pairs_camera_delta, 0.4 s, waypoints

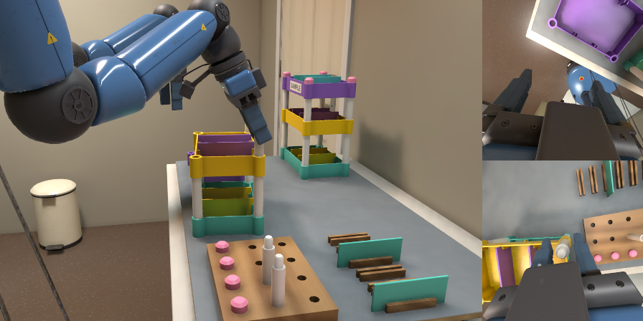R 36 -51 764, 41 84 34, 19 29 -94, 36. L -197 -162 1140, 0 96 29, 46 26 -85, 94. Base. Camera 394, 0 -96 -29

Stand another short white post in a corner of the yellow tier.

R: position x=+0 y=-22 z=-7 rotation rx=+0.0 ry=-0.1 rz=+0.1 | L: position x=+0 y=+0 z=+0 | base forward=+0 left=+0 turn_left=+0.0
